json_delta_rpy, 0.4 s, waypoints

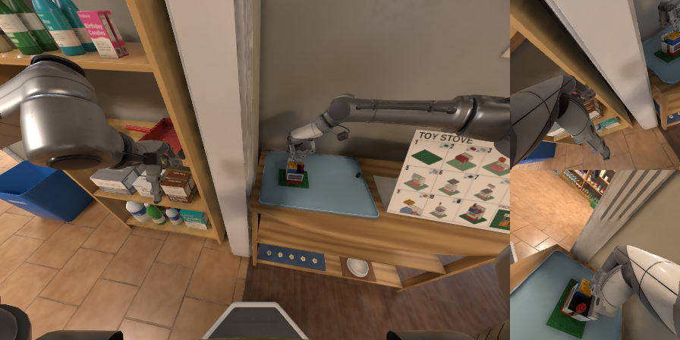R 622 -155 132, 0 0 -100, 18 98 0, 0, tips 23 48 87, 18 53 135, 6 47 80, -11 43 72. L 432 225 230, 0 0 -100, -100 0 0, 104, tips 9 10 133, 25 -112 135, 6 -113 135, -11 -113 131. Base. Camera 136 0 563, 70 0 -71, 0 -100 0

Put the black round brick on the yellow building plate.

{"right": {"position": {"x": 0.5, "y": -0.2, "z": 1.6}, "rotation": {"roll": 0.0, "pitch": 0.1, "yaw": 0.0}, "thumb": {"thumb_x": 0.0, "thumb_y": 0.0, "thumb_z": 2.0}, "index": {"index_x": 0.1, "index_y": 1.6, "index_z": 0.5}, "middle": {"middle_x": 0.0, "middle_y": 0.0, "middle_z": 1.0}, "ring": {"ring_x": 0.0, "ring_y": 0.0, "ring_z": -0.1}}, "left": {"position": {"x": 0.2, "y": 0.0, "z": -0.2}}, "base": {"forward": 0.0, "left": 0.1, "turn_left": 0.0}}
